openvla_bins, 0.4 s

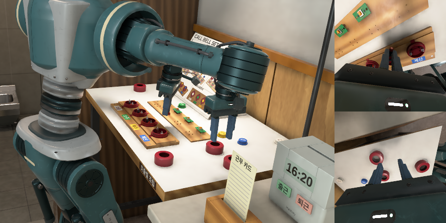R 157 70 1087, -7 92 37, -90 10 -41, 42. L -4 -2 1350, -14 88 45, -28 40 -87, 8. Base. Camera 575, 7 -93 -37

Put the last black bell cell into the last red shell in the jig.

128 128 128 128 128 128 97 121 137 101 130 225 190 1 128 128 128
